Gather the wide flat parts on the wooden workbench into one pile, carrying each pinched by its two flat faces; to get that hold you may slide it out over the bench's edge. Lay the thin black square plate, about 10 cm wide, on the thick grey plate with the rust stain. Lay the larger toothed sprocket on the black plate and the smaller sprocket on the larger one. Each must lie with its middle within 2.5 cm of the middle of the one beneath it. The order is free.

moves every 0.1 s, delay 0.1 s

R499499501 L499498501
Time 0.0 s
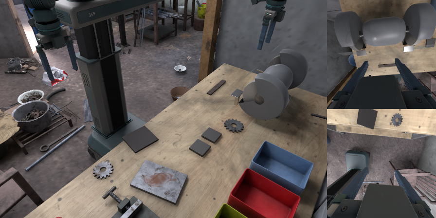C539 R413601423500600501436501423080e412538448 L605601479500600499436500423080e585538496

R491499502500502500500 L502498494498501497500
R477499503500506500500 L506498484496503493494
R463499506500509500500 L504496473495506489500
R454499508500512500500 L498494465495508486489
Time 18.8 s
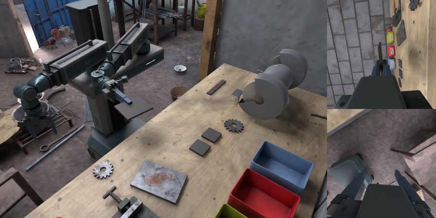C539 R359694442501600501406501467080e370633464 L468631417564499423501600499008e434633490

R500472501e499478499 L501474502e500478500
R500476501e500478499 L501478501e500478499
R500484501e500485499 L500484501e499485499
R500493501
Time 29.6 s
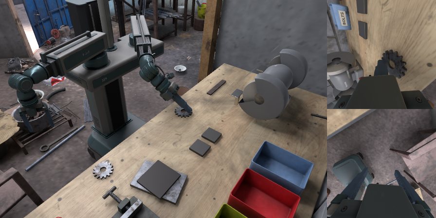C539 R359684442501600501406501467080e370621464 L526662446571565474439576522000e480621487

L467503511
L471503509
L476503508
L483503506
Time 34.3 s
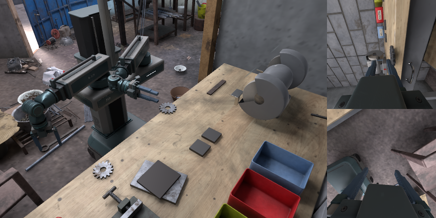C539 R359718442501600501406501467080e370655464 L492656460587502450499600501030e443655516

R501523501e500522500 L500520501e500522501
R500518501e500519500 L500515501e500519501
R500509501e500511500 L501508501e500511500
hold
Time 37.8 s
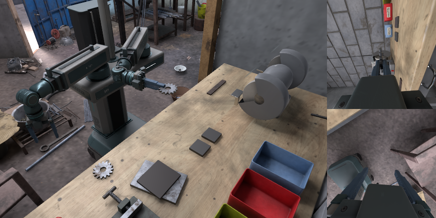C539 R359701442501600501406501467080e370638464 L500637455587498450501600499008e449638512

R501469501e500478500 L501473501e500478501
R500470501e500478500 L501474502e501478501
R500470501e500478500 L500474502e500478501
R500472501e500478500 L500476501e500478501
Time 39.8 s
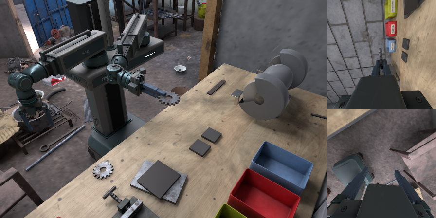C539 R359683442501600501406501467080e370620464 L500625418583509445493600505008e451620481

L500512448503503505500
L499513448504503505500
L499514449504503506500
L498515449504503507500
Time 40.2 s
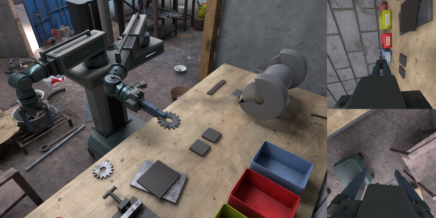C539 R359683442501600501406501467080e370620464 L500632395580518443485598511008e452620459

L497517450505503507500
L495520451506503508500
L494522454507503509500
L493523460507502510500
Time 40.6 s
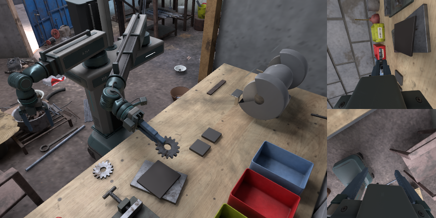C539 R359683442501600501406501467080e370620464 L498640373574532442475595520008e453620438

L492523469507502510500
L492519480507502508500
L493515489506501507500
L495511496504500505500
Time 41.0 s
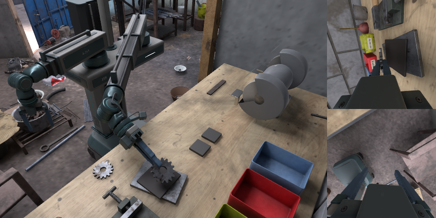C539 R359683442501600501406501467080e370620464 L495650360567548444463588531008e454620422

L497506501503500503500
L498501502
L499499502500500501500
hold
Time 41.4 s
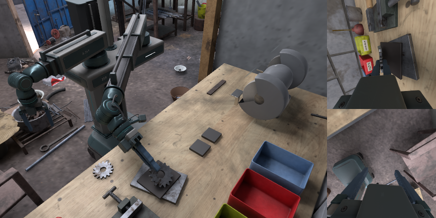C539 R359683442501600501406501467080e370620464 L493653360565553446460585534008e454620420

hold
L500499501500500501520
hold
hold
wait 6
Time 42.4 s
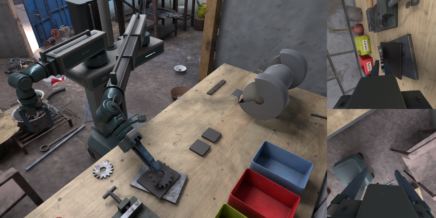C539 R359683442501600501406501467080e370620464 L493653360565553446459585534020e454620420

hold
L499500503
L496502505502500502500
L493503507502500502500
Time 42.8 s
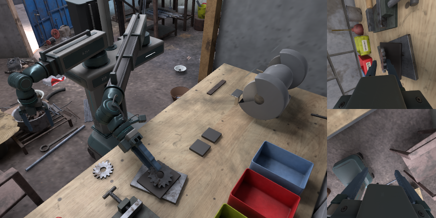C539 R359683442501600501406501467080e370620464 L493654360565553446459584534028e454620420

L491502508502500502500
L490501509
L490500510
L489497510499500500500
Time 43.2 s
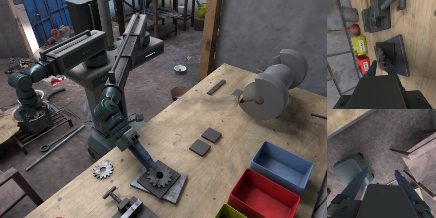C539 R359683442501600501406501467080e370620464 L490655363564556447457583536028e452620422

L488491510497500498500
L491484509495500494500
L495476506493500491500
L498478503493500492500
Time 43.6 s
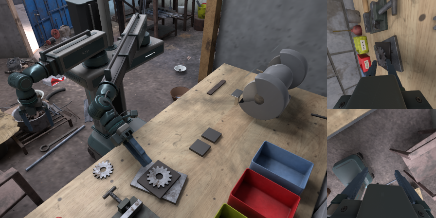C539 R359683442501600501406501467080e370620464 L485653367566552445460585533028e447620427

L499487501
hold
L501497501500500499500
hold
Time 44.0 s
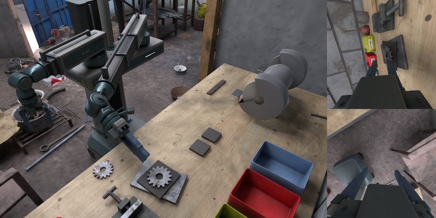C539 R359683442501600501406501467080e370620464 L484647367569544442466590528028e444620429

L500498501500500500500
hold
hold
L500498501
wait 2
L487504498502504502495
L473509495504508504486
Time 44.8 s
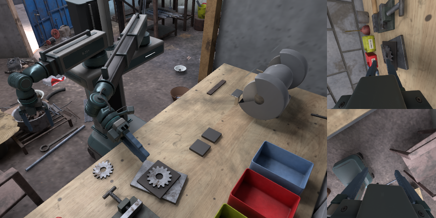C539 R359683442501600501406501467080e370620464 L484647367569543442467590528028e444620429

L461513494505511506500
L455516494507513507484
L451517496508514507500
L451517498508514507494
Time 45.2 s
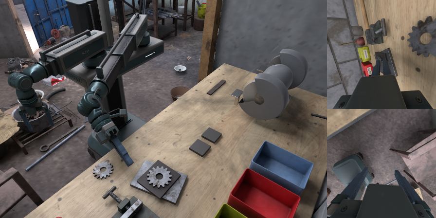C539 R359683442501600501406501467080e370620464 L469653364557553436465585540006e438620430

L457514500507513506500
L467510501506510504500
L482505502
L494501502501502501500
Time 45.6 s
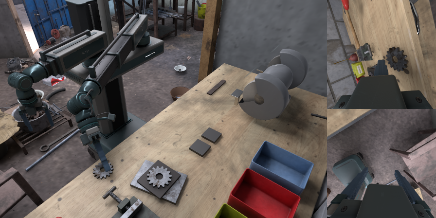C539 R359683442501600501406501467080e370620464 L451660364540563434468578554000e431620431

L500499501
hold
hold
hold
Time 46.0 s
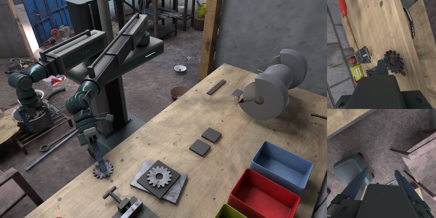C539 R359683442501600501406501467080e370620464 L449660364539564434468577555000e430620431

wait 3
L501503500502500502500
L501507500505500503500
L501507501505500503500
L500504504503500502500
L501503509
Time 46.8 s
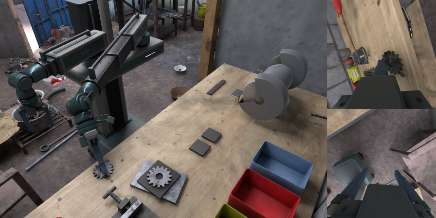C539 R359682442501600501406501467080e370620464 L450662364537568436466573559000e431620429

L502503516502499501500
L505503522
L508503527
L510503531
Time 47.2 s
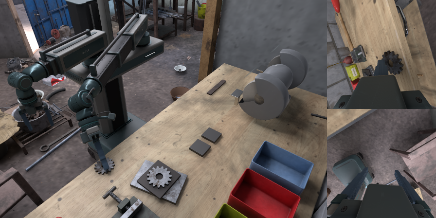C539 R359682442501600501406501467080e370620464 L450662369537568437466573559000e432620434

L510503532
L509503530
L509503525
L507503518
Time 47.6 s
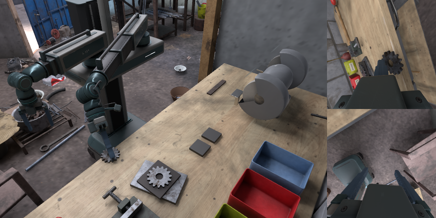C539 R359682442501600501406501467080e370620464 L453662382537568436466573559000e435620447

L506503511
L506499504500499500500
L507494499498499498510
L504485499493500495507
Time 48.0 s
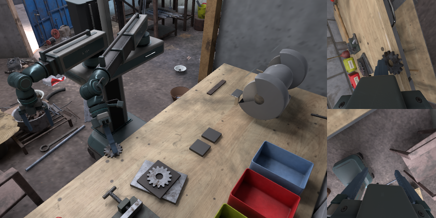C539 R359683442501600501406501467080e370620464 L455662386537568436466574558000e436620451

L499476503489500493510
L497470507486500492500
L496467509486500492515
L494466511485500491500
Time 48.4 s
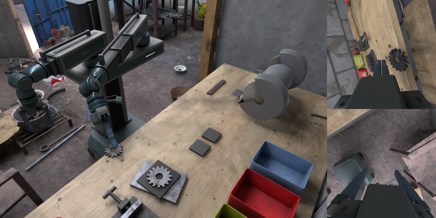C539 R359683442501600501406501467080e370620464 L455654386543554428473584547004e434620457

L493465512485500491516
L492464514485500491500
L492463515485500492505
L491462517485500492500
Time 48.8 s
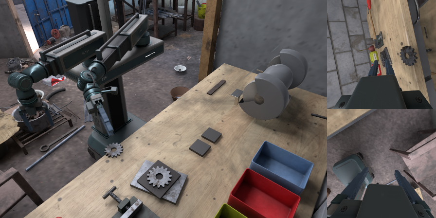C539 R359683442501600501406501467080e370620464 L452640391548532418484595528020e429620468

L490462519485500491505
L489462521486500491500
L489466520487500492500
L494478513492500495500
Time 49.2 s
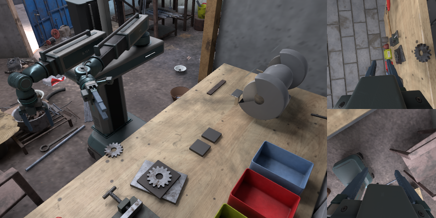C539 R359683442501600501406501467080e370620464 L448625399550508414496600507030e424620478

L498490505
L500497501499500500500
hold
hold
